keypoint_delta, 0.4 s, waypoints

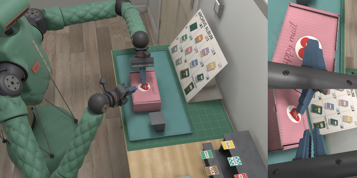R 0 1051 876, 68 35 65, 42 -91 4, 7. L 51 1111 976, 8 71 -70, -99 1 -10, 0. Base. Camera 1217, 0 77 64, 100 0 0

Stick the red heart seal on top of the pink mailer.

R500499499478551497524452503 L496519500500501499500501499
